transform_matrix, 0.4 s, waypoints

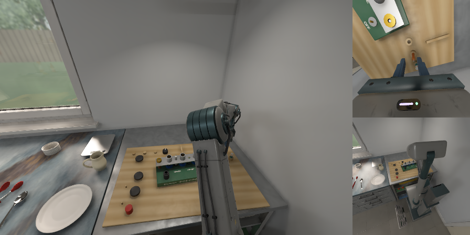R 560 -213 1031, 0 0 -100, 97 -26 0, 32. Base. Camera 14 137 1539, 87 -13 -48, -14 -99 0
matrix: 0.260 0.966 0.000 0.560 0.966 -0.260 0.000 -0.213 0.000 0.000 -1.000 1.031; gripper: 0.032
base: 0.000 0.000 0.000

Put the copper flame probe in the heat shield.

matrix: 0.255 0.967 0.006 0.562 0.967 -0.255 -0.002 -0.232 0.000 0.007 -1.000 1.017
